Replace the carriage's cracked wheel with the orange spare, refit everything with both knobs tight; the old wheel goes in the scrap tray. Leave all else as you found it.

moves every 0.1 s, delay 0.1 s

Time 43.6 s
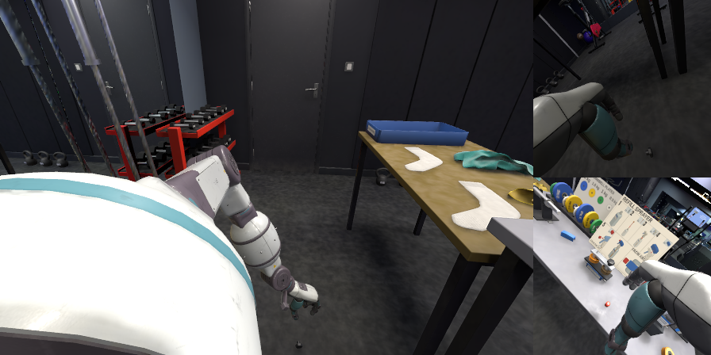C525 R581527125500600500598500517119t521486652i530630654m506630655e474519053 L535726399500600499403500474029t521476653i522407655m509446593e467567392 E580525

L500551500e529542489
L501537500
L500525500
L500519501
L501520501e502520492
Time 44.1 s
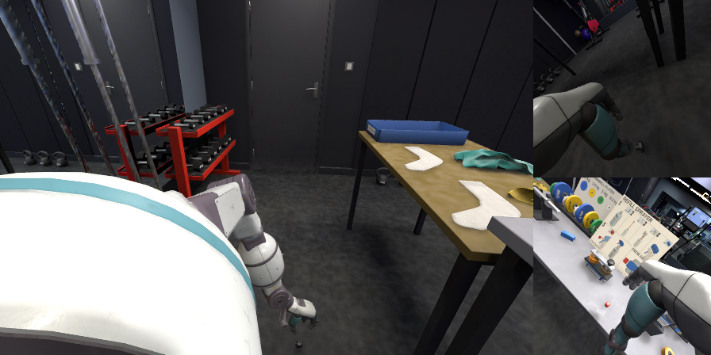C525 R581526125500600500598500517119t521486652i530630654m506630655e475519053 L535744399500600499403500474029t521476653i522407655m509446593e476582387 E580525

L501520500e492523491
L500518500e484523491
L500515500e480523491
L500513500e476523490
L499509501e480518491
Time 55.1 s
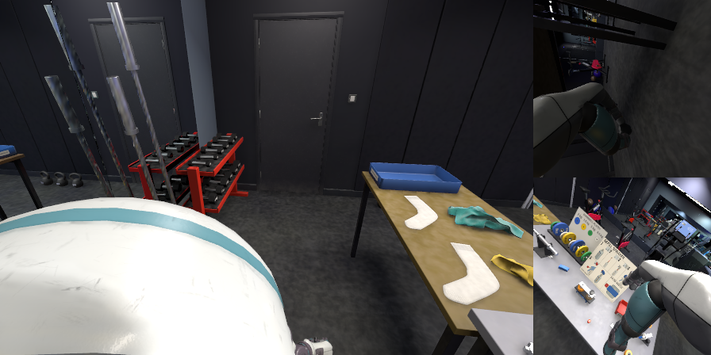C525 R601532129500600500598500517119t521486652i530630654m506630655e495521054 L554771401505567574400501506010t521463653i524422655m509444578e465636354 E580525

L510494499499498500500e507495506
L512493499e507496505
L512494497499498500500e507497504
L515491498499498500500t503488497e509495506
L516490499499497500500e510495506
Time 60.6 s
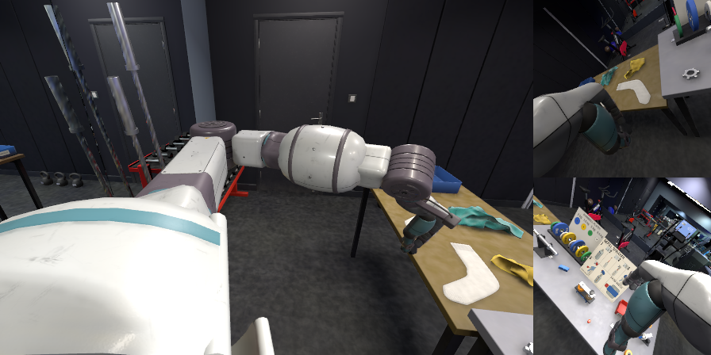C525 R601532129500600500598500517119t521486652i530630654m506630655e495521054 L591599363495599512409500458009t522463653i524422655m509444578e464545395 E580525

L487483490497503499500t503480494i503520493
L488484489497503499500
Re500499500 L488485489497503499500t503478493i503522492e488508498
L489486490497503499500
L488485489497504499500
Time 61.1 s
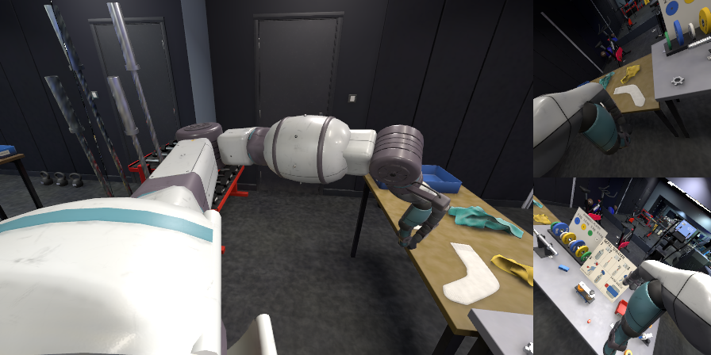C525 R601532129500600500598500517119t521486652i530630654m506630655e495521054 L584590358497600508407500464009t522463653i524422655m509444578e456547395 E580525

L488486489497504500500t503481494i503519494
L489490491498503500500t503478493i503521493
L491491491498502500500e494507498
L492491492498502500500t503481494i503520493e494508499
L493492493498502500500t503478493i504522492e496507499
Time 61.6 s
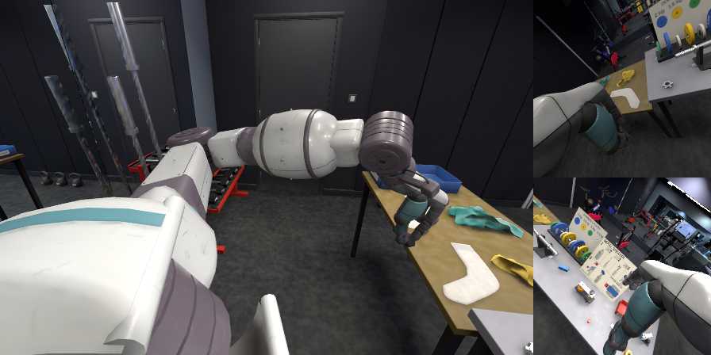C525 R601531129500600500598500517119t521486652i530630654m506630655e495521054 L578584352499600503405500469009t522463653i523422655m509444578e452551394 E580525

R500500500 L493493493498502500500
L493495493499502500500t503483495i503517495
L495495494499502500500
L496496495499502500500
L496497496499502500500t502485496i502515495
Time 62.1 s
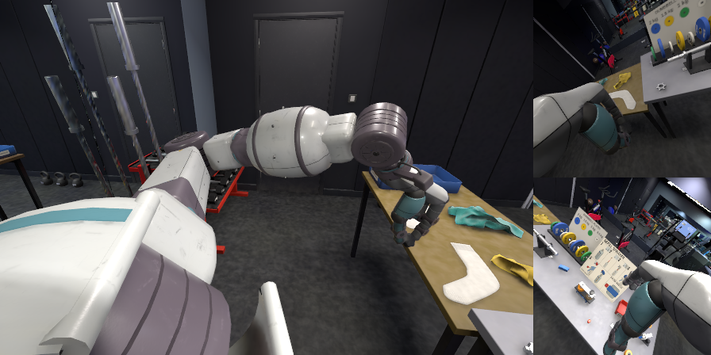C525 R601532128500600500598500517119t521486652i530630654m506630655e495521054 L575581349499600501404500472009t522463653i524422655m509444578e450552393 E580525

L497497497499501500500t502491498i501510497
L498497497
L498498498499501500500
L499499498t501490497
hold
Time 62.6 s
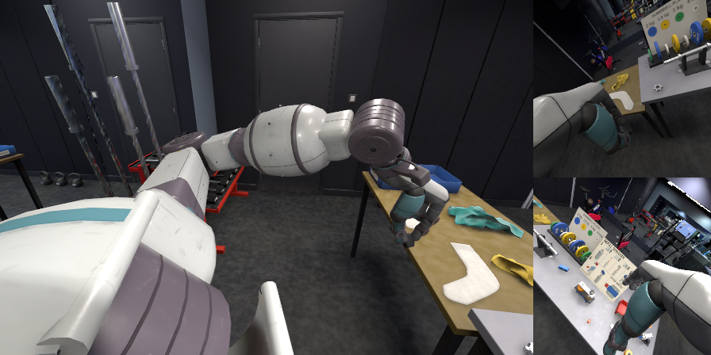C525 R601532128500600500598500517119t521486652i530630654m506630655e495521054 L574579347500600500403500474010t522464653i523422655m509444578e449553393 E580525

L500500500
hold
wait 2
B500499500
B499497500
B499495500
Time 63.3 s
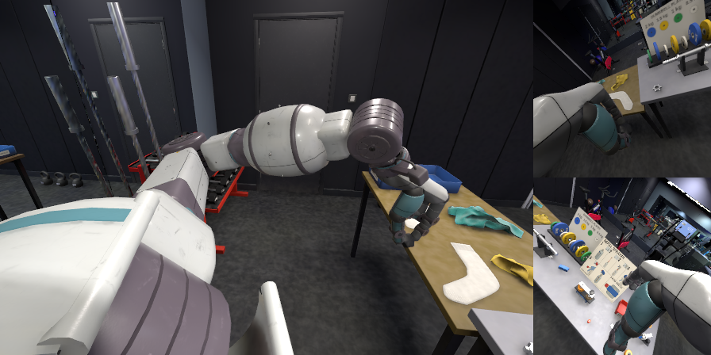C525 R601532128500600500598500517119t521486652i530630654m506630655e495521054 L574579347500600500403500475010t522464653i523422655m509444578e449553393 E580525

B498493500
B498491500
B498488500
B498486500
B497484500
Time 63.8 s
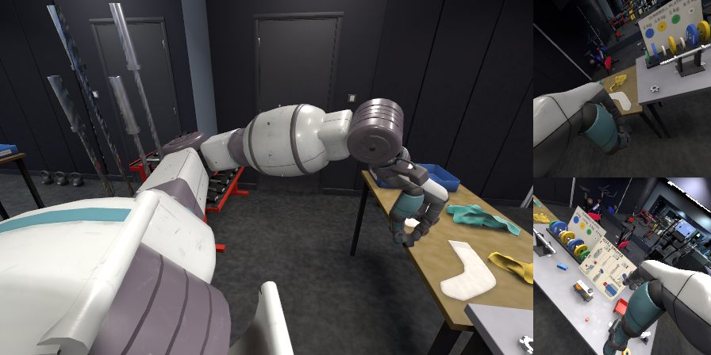C525 R601532128500600500598500517119t521486652i530630654m506630655e495521053 L574579347500600500403500475010t522464653i523422655m509444578e449553392 E580525

B496482500
B496480501
B496478501
B496476500
B495475500
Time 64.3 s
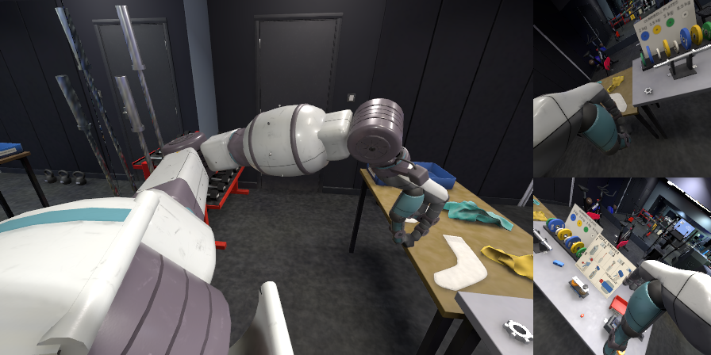C525 R601532128500600500598500517119t521486652i530630654m506630655e495521053 L574579347500600500403500475010t522464653i523422655m509444578e449553392 E580525

B494473500
B494471501
B494469500
B494468500
B494466500
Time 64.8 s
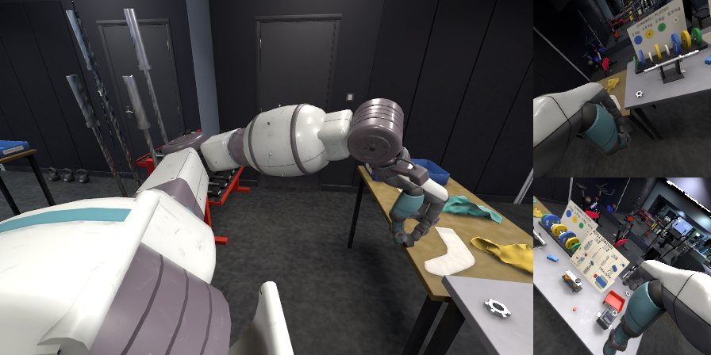C525 R601532128500600500598500517119t521486652i530630654m506630655e495521052 L574579347500600500403500475010t522464653i523422655m509444578e449553391 E580525

B493465501
B493464501
B493463500
Lt500490498 B493462500
B492461500
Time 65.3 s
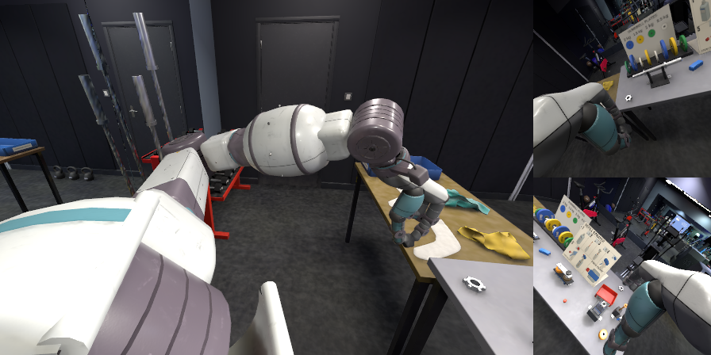C525 R601532128500600500598500517119t521486652i530630654m506630655e495521052 L574579347500600500403500475010t522464653i523422655m509444578e449553391 E580525

B492460501
B492459501
B492458501
B492457500
B492457500
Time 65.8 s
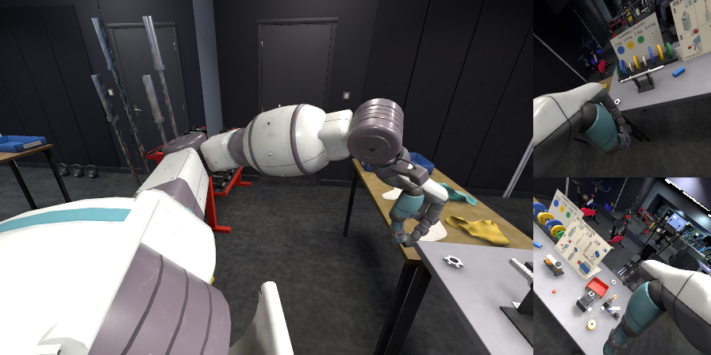C525 R601532128500600500598500517119t521486652i530630654m506630655e495521054 L574579347500600500403500475011t521464653i523422655m509444578e449553393 E580525

B492457500
B492458501
B491457501
B491457501
B492457500
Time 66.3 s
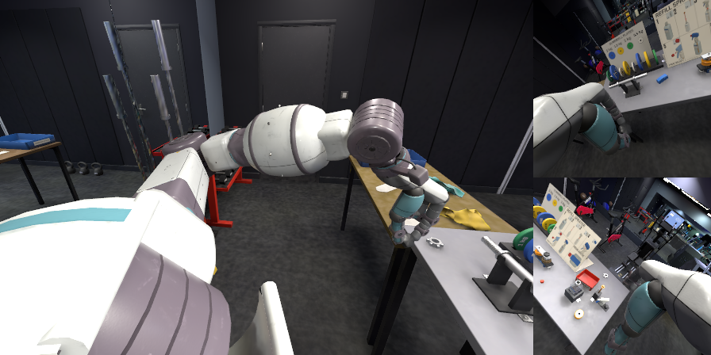C525 R601532128500600500598500517119t521486652i530630654m506630655e495521054 L574579347500600500403500475011t521464653i523422655m509444578e449553393 E580525

B492458500
B492458500
B492459501
B492459501
B492460501
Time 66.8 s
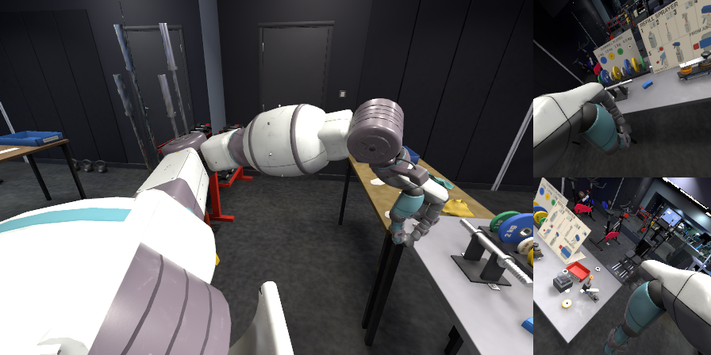C525 R601532128500600500598500517119t521486652i530630654m506630655e495521052 L574579347500600500403500475011t521464653i523422655m509444578e449553391 E580525

B492461500
B493462500
B493463500
B493464501
B493465501
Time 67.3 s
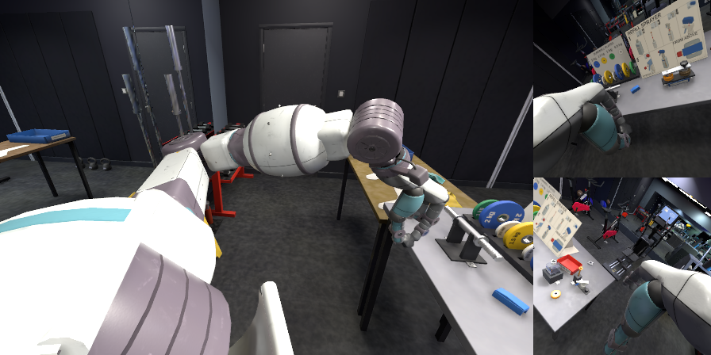C525 R601532128500600500598500517119t521486652i530630654m506630655e495521053 L574579347500600500403500475011t521464653i523422655m509444578e449553391 E580525

B494466500
B494468500
B494470500
B494472501
B495473500
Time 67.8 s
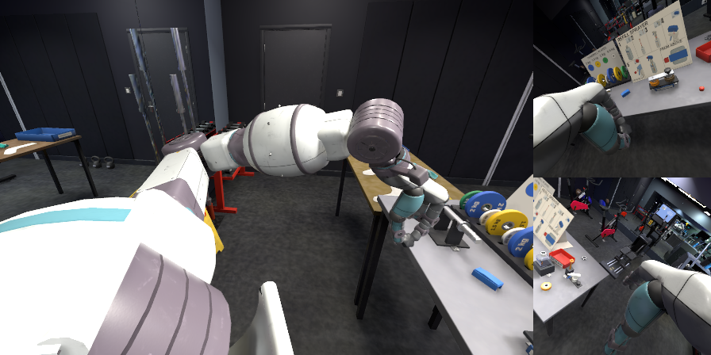C525 R601532128500600500598500517119t521486652i530630654m506630655e495521055 L574579347500600500403500475011t521464653i523422655m509444578e449553393 E580525

B495475500
B495476500
B496478501
Lt502489498i501509498 B496480500
B497483500
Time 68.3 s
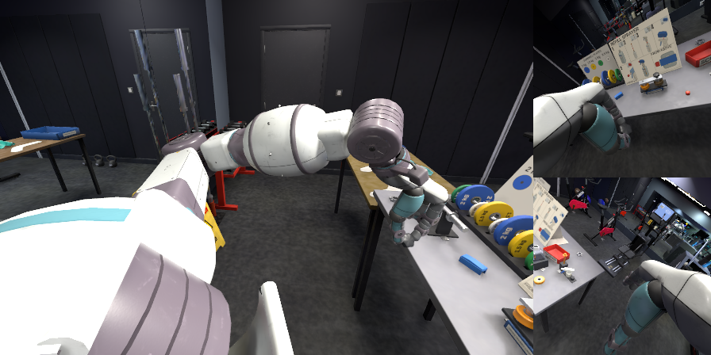C525 R601532128500600500598500517119t521486652i530630654m506630655e495521054 L574579347500600500403500475010t521464653i523422655m509444578e449553392 E580525

B497485500
B498487500
B498489500
B498491500
B498493500
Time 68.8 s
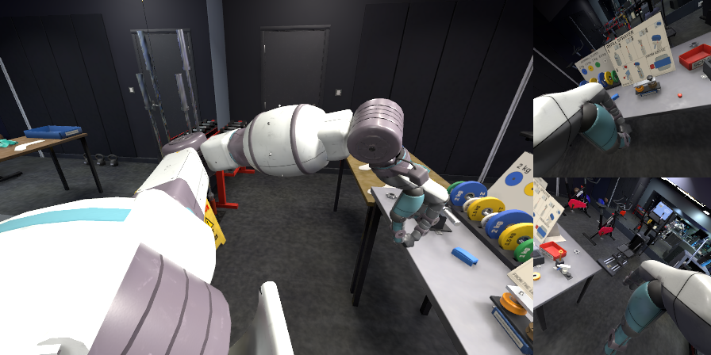C525 R601532128500600500598500517119t521486652i530630654m506630655e495521054 L574579347500600500403500475010t521463653i523421655m509444578e449553393 E580525

B499495500
hold
hold
hold
hold
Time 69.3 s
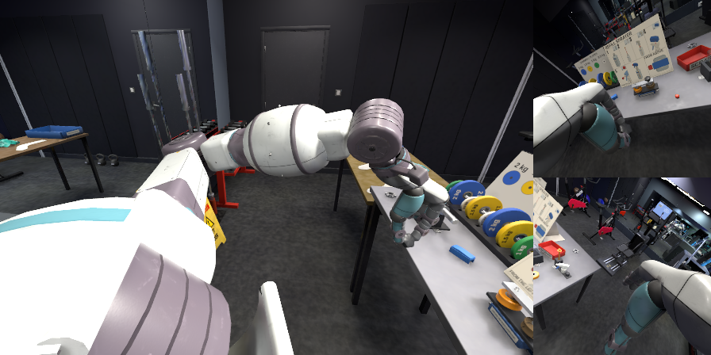C525 R601532128500600500598500517119t521486652i530630654m506630655e495521054 L574579347500600500403500475010t521463653i523421655m509444578e449553393 E580525

hold
hold
hold
hold
hold
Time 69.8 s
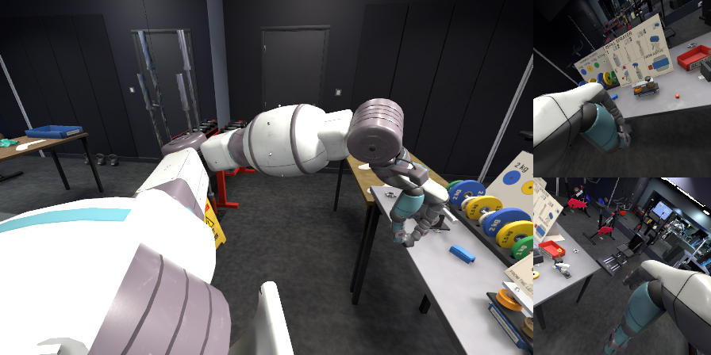C525 R601532128500600500598500517119t521486652i530630654m506630655e495521054 L574579347500600500403500475010t521463653i523421655m509444578e449553393 E580525

E492502
E470507
E437516
E403525
E374533
E356538
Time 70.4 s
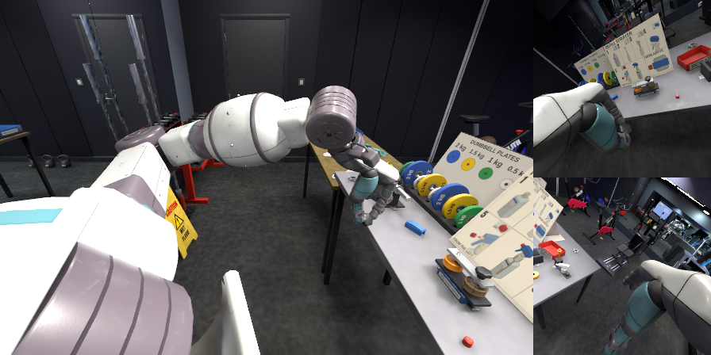C529 R623530159500600500591500542119t521486652i530630654m506630655e540519059 L540578363500600500413500450010t521463653i523421655m509444578e408551375 E565529

E350539
E357537
E376532
E406525
E442515
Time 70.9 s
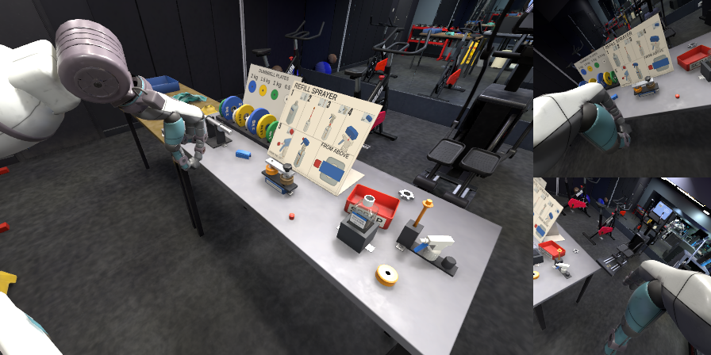C539 R639526252500600500545500590119t521486652i530630654m506630655e635515123 L447574360500600500463500407010t521463653i523421655m509444578e336548287 E527539

hold
hold
hold
hold
hold
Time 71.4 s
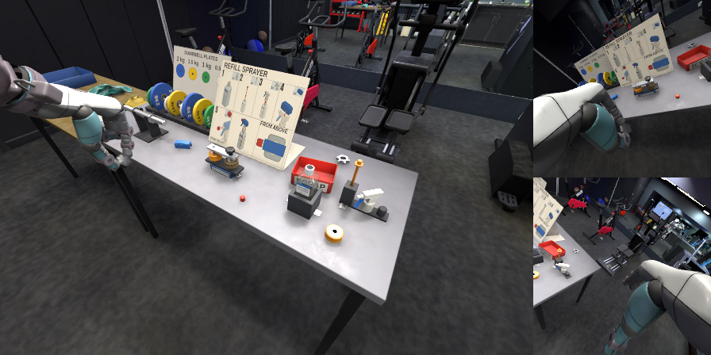C542 R631525280500600500526500597119t521486652i530630654m506630655e654514153 L421573347500600500483500402010t521463653i523421655m509444578e327546253 E515542

hold
L508504503
L518509507
L530515512500499500500
L539519515
L544522516500499500500t502490497i502511497
L545523517500499500500t502487496i502514496
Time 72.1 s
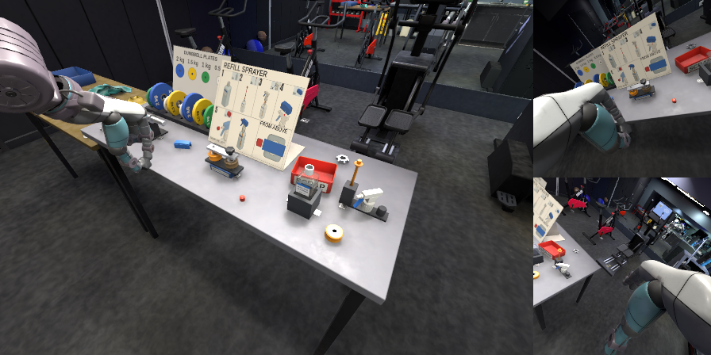C542 R631525280500600500526500597119t521486652i530630654m506630655e654514153 L432578351500600499483499401010t521463653i523421655m509444578e330538265 E515542

L545523517t502485495i502516495
L545523517501498499500t503483495i503518494
L546523517t503480494i504520493
L546523518t503478493i504522492
L546522518501499500500
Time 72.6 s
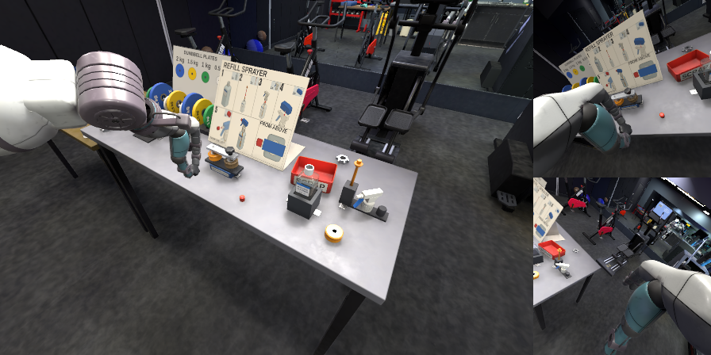C542 R631525280500600500526500597119t521486652i530630654m506630655e654514153 L458591361500600499486499401009t521463653i524422655m509444578e348524296 E515542

L545522517e542490547
L545522517500499500500e542492544
L545523517500498499500e545497542
L545522517e547498539
L545522517
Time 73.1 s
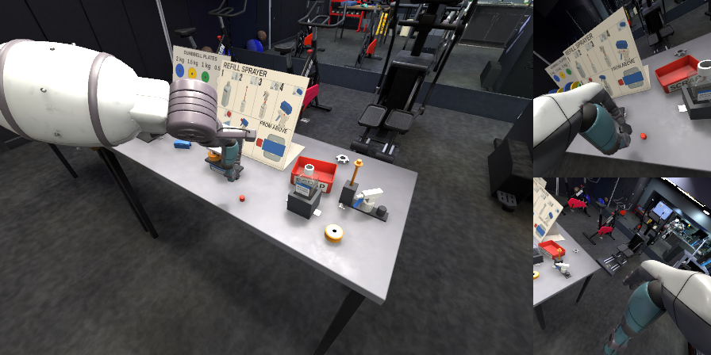C542 R631525280500600500526500597119t521486652i530630654m506630655e654514153 L481603370500600499488499401009t521463653i524423655m509444578e370520319 E515542

L543522517501499500500
L541520516
L532516512e535505521
L521511508
L510504504501499499500
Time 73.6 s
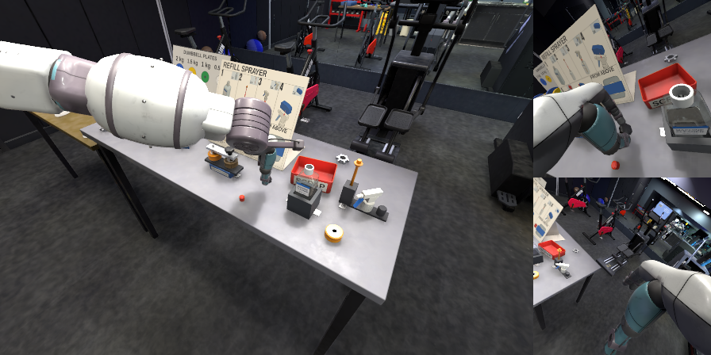C542 R631525280500600500526500597119t521486652i530630654m506630655e654514153 L501614377500600499489499401009t521463653i524423655m509444578e390523332 E515542

Lt503481494i502518494
Lt503488497i501512497
L499500500t503491498i501509498
L499501500500500499500t502491498
L498504500499501493500
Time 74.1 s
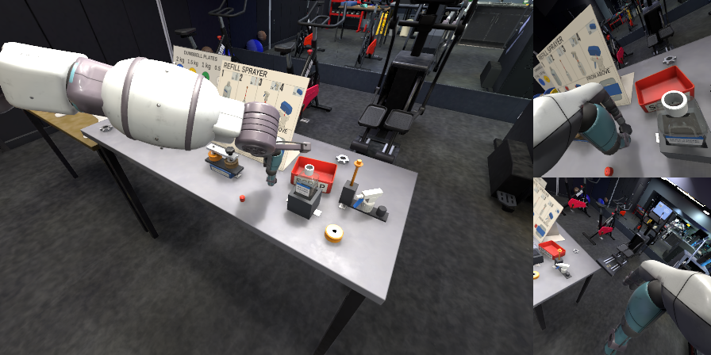C542 R631525280500600500526500597119t521486652i530630654m506630655e654514153 L503614378501600500490500400010t522463653i523422655m509444578e390524332 E515542

L497506500499501486500
L494508500498500482500t501489497i501511497
L494508501498500481500t501487496i502513496e467521482
L495508501498500481500t501484496i502515495e468519481
L496508501499500481500t502482495i503518494e471520481
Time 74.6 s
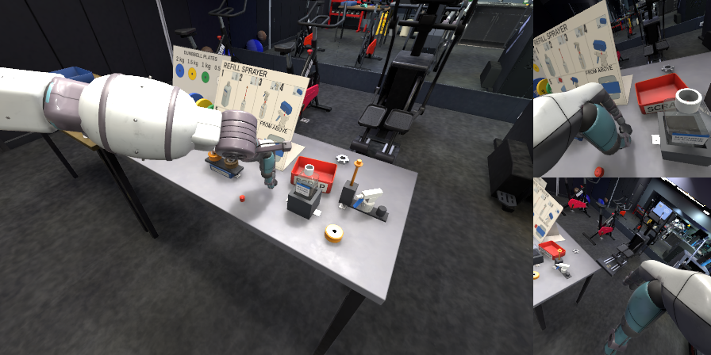C542 R631525280500600500526500597119t521486652i530630654m506630655e654514153 L502617378525597497490500401010t522463653i523422655m509444578e376533325 E515542

L496508501499500481500t502480494i503520493
L495510500498500481500t503478493i504521493
L495509500498500481500
L496509501498500481500t504477493i504522493
L496510501499500481500t503477493i503522492
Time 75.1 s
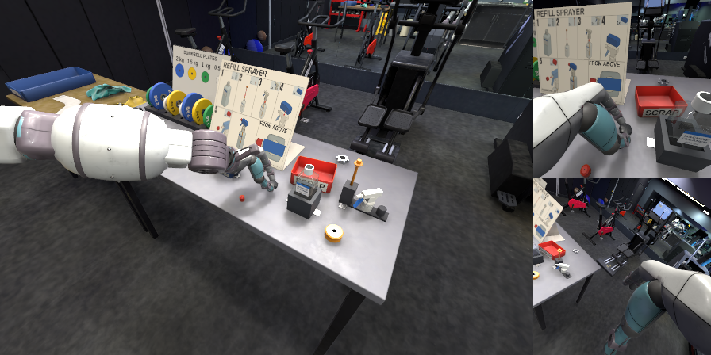C542 R631525280500600500526500597119t521486652i530630654m506630655e654514153 L501621378554584494490500401009t521463653i525423655m509444578e364544316 E515542

L496510501499500482500
L497507500499500488500
hold
L500500500500500498500
Lt503483495i502516495
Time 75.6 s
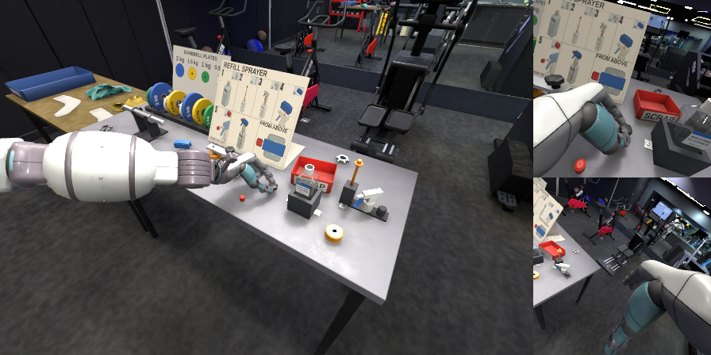C542 R631525280500600500526500597119t521486652i530630654m506630655e654514153 L501624378570571493490500401009t521463653i524423655m509444578e360551311 E515542

Lt503490498i501509498
hold
L501502500i501510497
L501504500
L501506500500500501500
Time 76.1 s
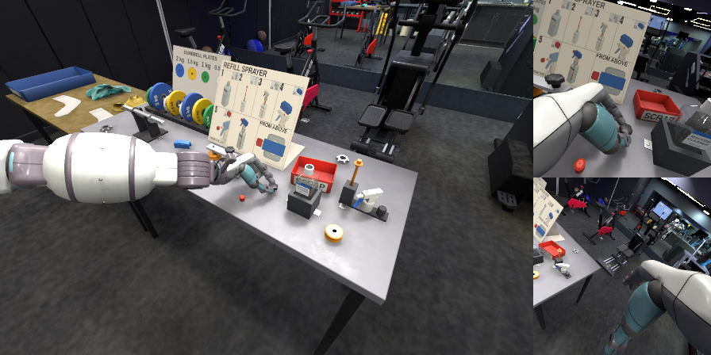C542 R631525280500600500526500597119t521486652i530630654m506630655e654514153 L501624378571570493490500401010t522463653i524422655m509444578e360552311 E515542

L500506500
L500506499e501500501
L500506499e501500501
L500499500t501487496i502512497e500501500
hold
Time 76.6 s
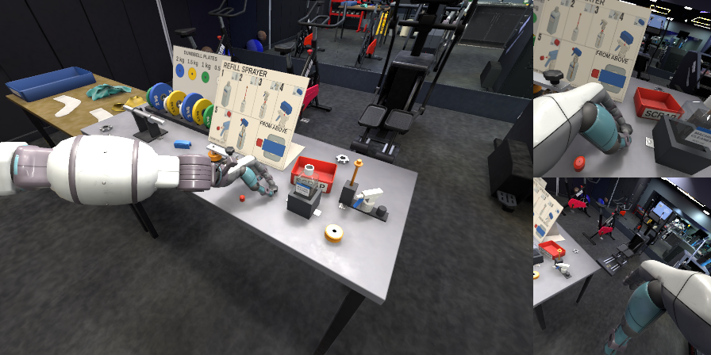C542 R631525280500600500526500597119t521486652i530630654m506630655e654514153 L501626378570571493490501401010t523464653i523423655m509444578e360553311 E515542

Lt500486496
hold
hold
hold
Lt501492498i501508498
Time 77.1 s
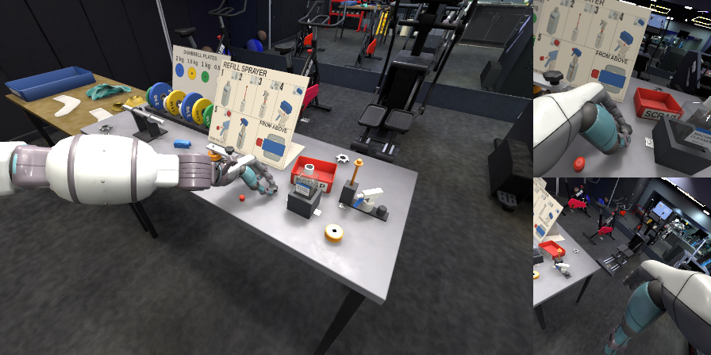C542 R631525280500600500526500597119t521486652i530630654m506630655e654514153 L501626378570571493490500401009t521463653i524422655m509444578e360553311 E515542

Lt500499500i500501500
Lt500501500i500499500
hold
Lt500501500i500499500
hold
